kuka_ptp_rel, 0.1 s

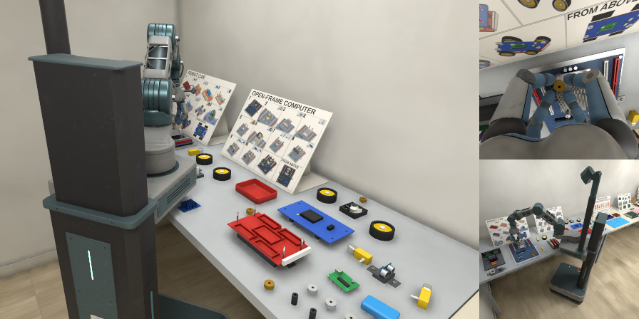R joints -26 5 44 77 0 59 -156, 647 244 78, 0 -1 -100, -100 4 0, 29, tips 0 -24 158, 24 0 158, 0 24 157, -24 0 157. Torso joints 584. Base. Camera -762 -521 558, 88 27 -39, 32 -95 5

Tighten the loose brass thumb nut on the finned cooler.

PTP_REL {A1 -0.07, A2 0.00, A3 0.20, A4 -0.05, A5 0.01, A6 -0.15, A7 0.06}
GRIP(29.1)
